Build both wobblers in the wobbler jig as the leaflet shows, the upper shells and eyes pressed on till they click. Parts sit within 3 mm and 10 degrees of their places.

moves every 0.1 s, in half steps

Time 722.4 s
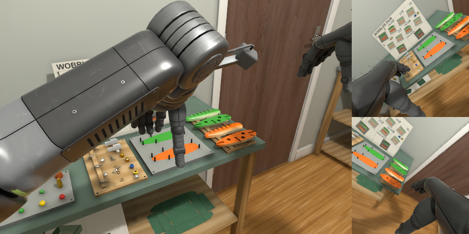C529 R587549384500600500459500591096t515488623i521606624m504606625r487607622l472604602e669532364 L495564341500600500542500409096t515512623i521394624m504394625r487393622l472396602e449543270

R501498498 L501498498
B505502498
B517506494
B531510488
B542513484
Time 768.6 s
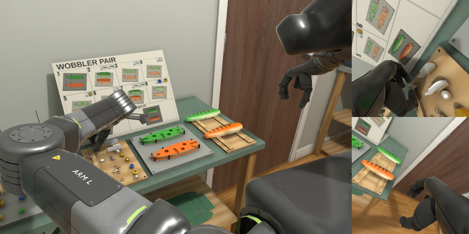C529 R591578419500600500465500594054t515512624i524581625m506582626r490540566l478540559e672551373 L430619413458587475551500414009t518470606i518437608m506456575r490460566l479461560e441563328

L499518497
hold
hold
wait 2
Lt500497500i500503500
Lt500495500i500505500
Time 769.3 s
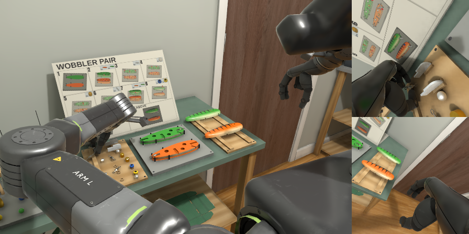C529 R591578419500600500465500594054t515512624i524581625m506582626r490540566l478540559e672551373 L430621413458587475551500414008t518469606i518437608m506456575r490460566l479461560e441564328

hold
Li501505500
Li501505500
Lt500499500i501505500
Lt500498500i500505500
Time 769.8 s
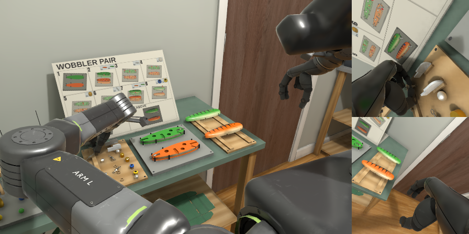C529 R591578419500600500465500594054t515512624i524581625m506582626r490540566l478540559e672551373 L430621413458587475551500414000t518465606i519443608m506456574r490460566l479461560e441564328

Lt500497500i500505499
Lt500501499i500501499
Lt500499498i501503497m500500498r500500498l500500498
Lt500498498i501504497m500500497r500500497
Lt501496498l501500497
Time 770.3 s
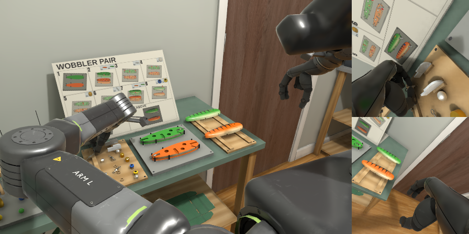C529 R591578419500600500465500594054t515512624i524581625m506582626r490540566l478540559e672551373 L430621413458587475551500414000t517465606i519446608m506456573r490460564l479461558e441564328

Lm500500497r500500497
Lm500500497r500500497l501500497
Lt500496499m500500497
Lm500500497r500500497l500500498
L501494498
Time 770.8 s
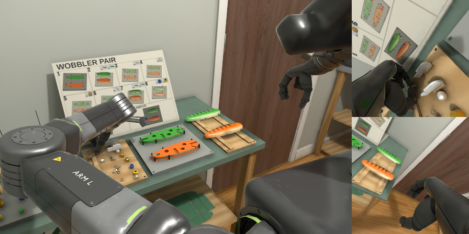C529 R591578419500600500465500594054t515512624i524581625m506582626r490540566l478540559e672551373 L430621413458587475551500414000t518464606i519446608m506456568r491460561l479461555e441564328

L501486498m500500497r499499498l500499498
L501468498
L503450497502500496500
L525442498506500492500m500499498r500499499l500499499
L556442502508500488500e505472503
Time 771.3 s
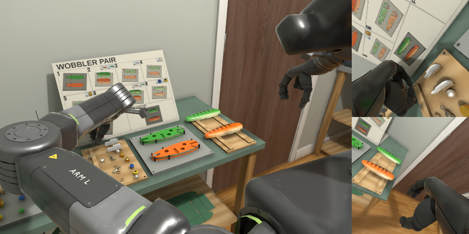C529 R590578419500600500465500594054t515512624i524581625m506582626r490540566l478540559e672551373 L430614413460588476551499414000t518464606i519446608m506456566r490459559l479460553e440561327

L584458504509502486500e512474512
L597476505508502484500
L603490506508500484500
L604498504508500484500
L604498504509502485500
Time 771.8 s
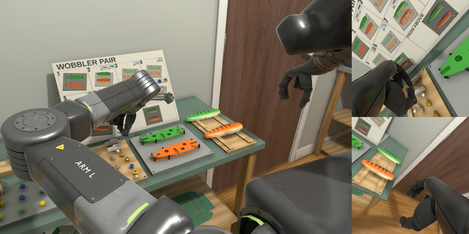C529 R591578419500600500465500594054t515512624i524581625m506582626r490540566l478540559e672551373 L457607415473595484550500413000t518464606i519446608m506455564r490459558l479459552e444558332

L602498503509502485500e524500529
L604498504509502485500e526500530
L604498504508502484500e530500534
L601498505508500484500e532504535
L603496506508500484500e535504534
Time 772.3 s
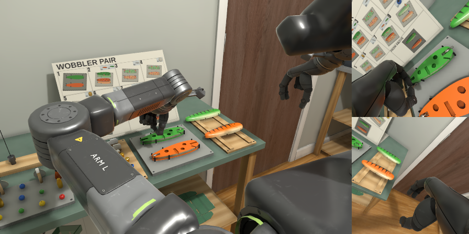C529 R591578419500600500465500594054t515512624i524581625m506582626r490540566l478540559e672552373 L482607417485598491549500413000t518464606i519446608m506455564r490459558l479459552e451558339

L601498505509502485500e539506536
L604500504509502485500e542510537
L598512503508502484500e539516534
L587526503507502485500
L559536501508500488500
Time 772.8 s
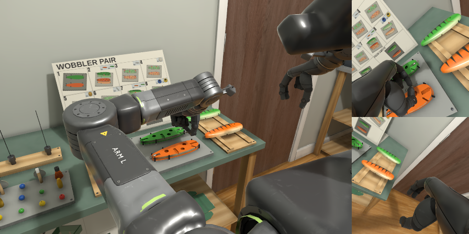C529 R591578419500600500465500594054t515512624i524581625m506582626r490540566l478540559e672551373 L511610419499600499548499412000t518464606i519446608m506455564r490459558l479459552e461561348

L527538499506500492500
L505528498503500495500
L499512497
hold
hold
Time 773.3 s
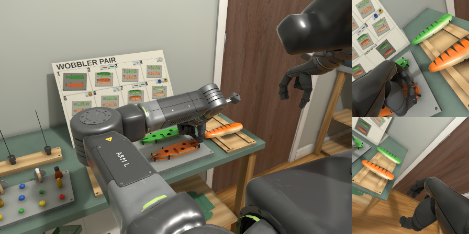C529 R591578419500600500465500594054t515512624i524581625m506582626r490540566l478540559e672551373 L515616419503600501548499412000t518464606i519446608m506455564r490459558l479459552e461566349

hold
hold
L496498498
L495498497
hold
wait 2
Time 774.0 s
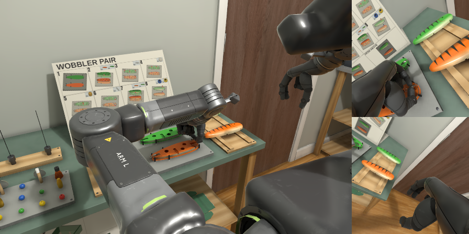C529 R591578419500600500465500594054t515512624i524581625m506582626r490540566l478540559e672551373 L515616419503600501548499412000t518464606i519446608m506455564r490459558l479459552e461566349

L501504498505496504500
L501508498507492508500
L501508498507492508500
L499506497506494505500
hold
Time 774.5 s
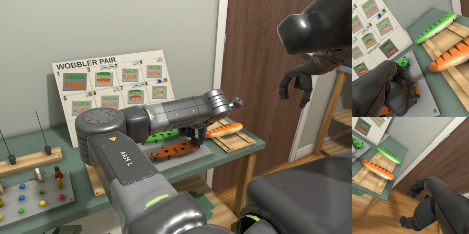C529 R591578419500600500465500594054t515512624i524581625m506582626r490540566l478540559e672551373 L515618420498600506552506415000t518464606i519446608m506455564r490459558l479459552e463567350

hold
hold
Lt500498499i500502499
Lt500499500i500501500
Lt500501500i500499500
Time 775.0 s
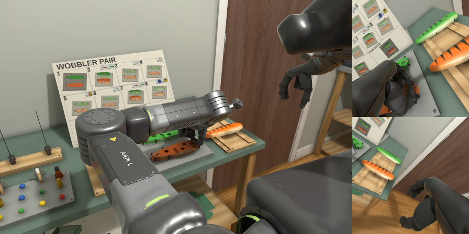C529 R591578419500600500465500594054t515512624i524581625m506582626r490540566l478540559e672551373 L515618419498600506552506415000t518464606i519446608m506455564r490459558l479459552e463567350

Lt500502500i500498500
Lt500503500i500497500
Lt500504500i499494500m500500502r500500502l500500502
Lt500502500m500501505l500500503
Lm500500506r500501506l500501503
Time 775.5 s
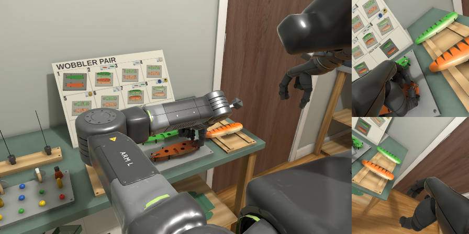C529 R591578419500600500465500594054t515512624i524581625m506582626r490540566l478540559e672551373 L515618419498600506552506415005t518468606i518440608m506456567r490459560l478459555e463567350

Ll500500503
Lm500499503r500501505l500500502
Lm500500502r500500502l500500502
Lm500500502r500500502
Lm500500502
Lm500500502l500500501
hold
L499494497t500502500i500497499
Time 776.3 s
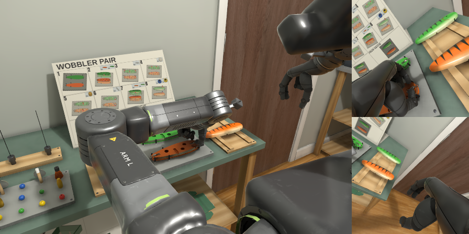C529 R591578419500600500465500594054t515512624i524581625m506582626r490540566l478540559e672551373 L515618419498600506552506415006t518468606i518439608m506456573r490460566l478460558e463567350

L495480496m500501501l501501501
L485464495502500496500i500498500
L450462488504500491500e454482466
L414470480506502487500m500500501e425490439
L391484474507502485500e410504418
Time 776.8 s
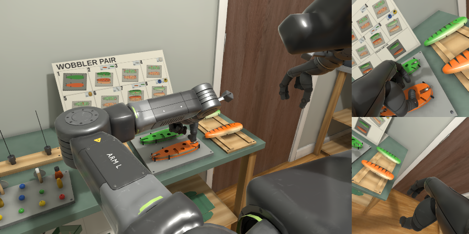C529 R591578419500600500465500594054t515512624i524581625m506582626r490540566l478540559e672551373 L505611418503600509552506415008t518469606i518436608m506457574r490460566l479461559e454564343

L387494474507502485500e413516411
L384498475506502483500e421520404
L386498476506502483500e433518403
L385498473507502485500e444514403
L385500473507502485500e453516406
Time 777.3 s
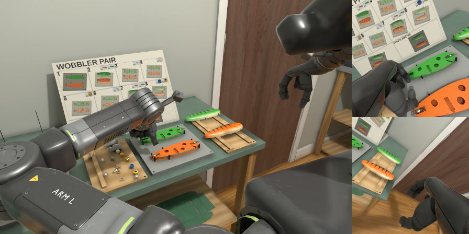C529 R591578419500600500465500594054t515512624i524581625m506582626r490540566l478540559e672552373 L479611412516598514551503414008t518469606i518436608m506457574r490460566l479461559e434568318

L384500475508502484500e463514410
L384500475506502483500e471510416
L384500475506502483500e479510426
L386498476507502485500e486508436
L391508474507502485500
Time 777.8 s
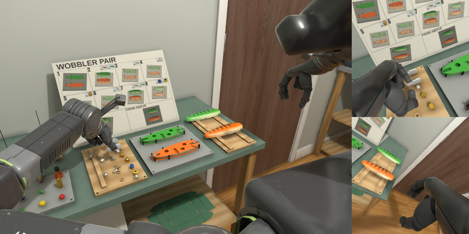C529 R590578419500600500465500594054t515512624i524581625m506582626r490540566l478540559e672551373 L446611405532593519550501413008t518469606i518436608m506457574r490460566l479461559e427571297

L400512478507502485500
L432524484505502489500
L468528492503502495500
L491518496
hold
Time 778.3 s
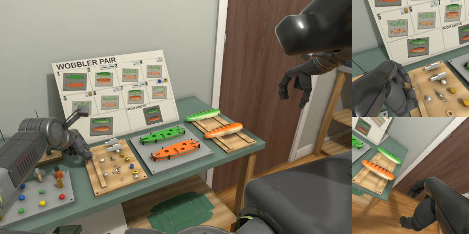C529 R590578419500600500465500594054t515512624i524581625m506582626r490540566l478540559e672551373 L431617402540589521548499412008t518469606i518436608m506457574r490460566l479461559e426574291

L501498498
hold
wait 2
L503498499
L506496501
hold
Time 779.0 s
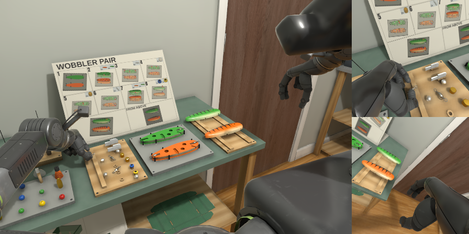C529 R590578419500600500465500594054t515512624i524581625m506582626r490540566l478540559e672551373 L431617402539589521548500412008t518469606i518436608m506457574r490460566l479461559e426574292

hold
hold
L501508498500504500500
L499520497500506500500
L499522497
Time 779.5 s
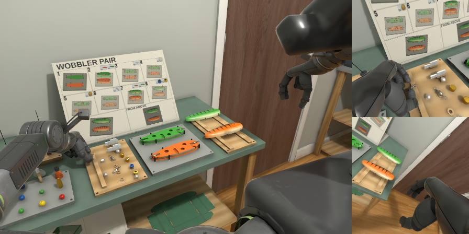C529 R590578419500600500465500594054t515512624i524581625m506582626r490540566l478540559e672551373 L431620402540589520546499411008t518469606i518436608m506457574r490460566l479461559e426575292

L500516500502502501500
L501508498
hold
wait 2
Lt500495500i500505500
hold
